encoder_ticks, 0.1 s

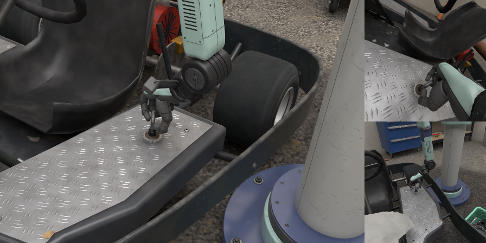R joints 36 111 0 78 27 -47 24, 326 -282 269, 19 1 -98, 13 -99 1, 11, tips 18 28 106, 17 66 108, 6 43 74, -10 40 66, -22 39 59. Camera 621 459 926, -35 -70 -63, -91 42 3
2462,3314,2049,2934,2357,1511,2321,11,18,28,106,17,66,108,6,43,74,-10,40,66,-22,39,59

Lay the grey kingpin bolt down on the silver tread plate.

2444,3310,2022,2947,2312,1502,2306,11,18,28,106,17,66,108,6,43,74,-10,40,66,-21,39,59
